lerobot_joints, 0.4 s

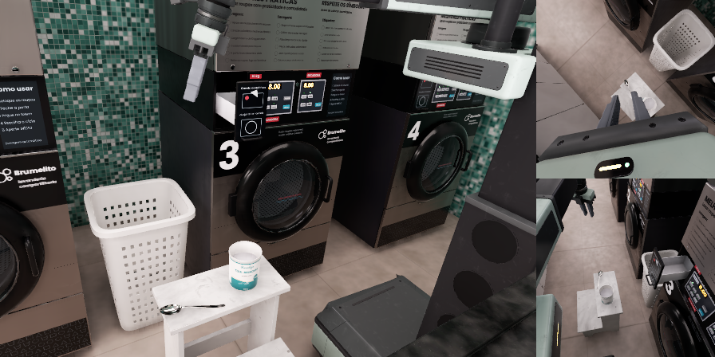R joints -77 208 -4 -75 -164, 247 767 1137, 13 23 -97, 87 -48 0, 26. Torso joints 885. Camera -522 1054 1331, 75 -50 -43, -51 -85 8
{"j1.pos": -76.9, "j2.pos": 208.0, "j3.pos": -4.3, "j4.pos": -75.5, "j5.pos": -163.5, "grip.pos": 24, "t1.pos": 884.5}

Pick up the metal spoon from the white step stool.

{"j1.pos": -76.9, "j2.pos": 209.4, "j3.pos": -4.3, "j4.pos": -75.7, "j5.pos": -163.6, "grip.pos": 24, "t1.pos": 839.5}
